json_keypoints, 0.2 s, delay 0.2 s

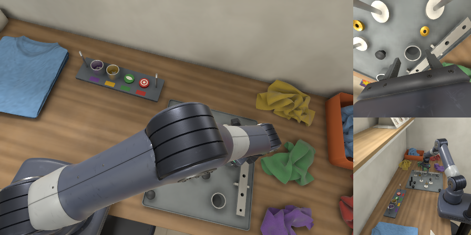R 373 -457 80, 0 0 -100, 86 -52 0, 68. Base. Camera 140 -228 812, 39 1 -92, 28 -95 11
{"arm": {"points": [372.7, -457.1, 199.8, 335.3, -433.6, 79.8, 410.8, -479.4, 79.8]}, "base": [0.0, 0.0, 0.000]}

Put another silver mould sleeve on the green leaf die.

{"arm": {"points": [372.2, -457.5, 194.7, 334.7, -434.0, 74.7, 410.3, -479.7, 74.7]}, "base": [0.1, 0.1, 0.000]}
